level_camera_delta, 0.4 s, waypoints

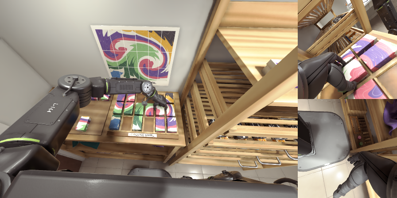R 217 976 -55, 32 80 -51, -43 60 68, 81, tips 13 -10 103, 18 89 104, 3 90 105, -11 90 102, -24 88 86. L 70 586 358, -1 100 -7, -100 0 5, 30, tips 12 -11 104, 12 -69 105, 5 -38 53, -8 -36 47, -18 -35 43. Base. Camera 1488, 0 80 60, 100 0 0

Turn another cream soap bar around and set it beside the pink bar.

R499500500t500500500i500500500r500500500l500500500 L500507500500500500485t501484497i501516498m500500500r500500500l501501501 B500500500
